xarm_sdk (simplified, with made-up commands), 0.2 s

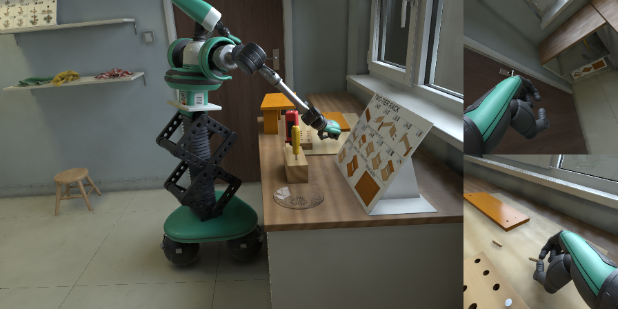R 359 -578 768, 27 40 -88, 94 -30 16, 0, tips 18 36 106, 19 54 108, 7 43 67, -10 41 60, -22 40 54. L 467 342 1093, 3 18 -98, -97 25 2, 7, tips 17 -31 106, 18 -63 108, 7 -43 74, -10 -40 66, -21 -39 59. Base. Camera -723 -1641 1291, 45 82 -36, 86 -51 -9
right.set_servo_cartesian([359.1, -578.4, 767.8, 169.8, -27.2, 77.0])
right.set_gripper_position(0)
right.move_thumb(17.8, 35.8, 105.7)
right.move_index(18.8, 53.7, 107.8)
right.move_middle(6.6, 43.4, 67.4)
right.move_ring(-9.6, 41.1, 60.0)
right.move_little(-21.6, 40.1, 54.4)
left.set_servo_cartesian([467.0, 342.0, 1093.0, 179.0, 10.3, -104.9])
left.set_gripper_position(62)
left.move_thumb(17.4, -31.2, 106.0)
left.move_index(17.7, -63.0, 107.9)
left.move_middle(6.7, -43.3, 74.3)
left.move_ring(-9.9, -40.4, 66.2)
left.move_little(-21.1, -39.1, 59.4)
base.move(0.0, 0.0, 0.0)

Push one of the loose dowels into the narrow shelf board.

right.set_servo_cartesian([370.4, -570.9, 772.4, 164.2, -22.1, 85.8])
right.set_gripper_position(1)
right.move_thumb(17.9, 37.9, 105.2)
right.move_index(18.9, 51.6, 106.7)
right.move_middle(6.6, 43.5, 67.6)
right.move_ring(-9.7, 41.4, 59.6)
right.move_little(-21.3, 40.1, 54.5)
left.set_servo_cartesian([467.2, 342.2, 1092.8, 179.0, 10.3, -104.9])
left.move_index(17.4, -63.4, 107.9)
left.move_middle(6.7, -43.4, 74.4)
left.move_ring(-10.0, -40.5, 66.4)
left.move_little(-20.9, -39.1, 59.3)
base.move(0.1, 0.1, 0.0)
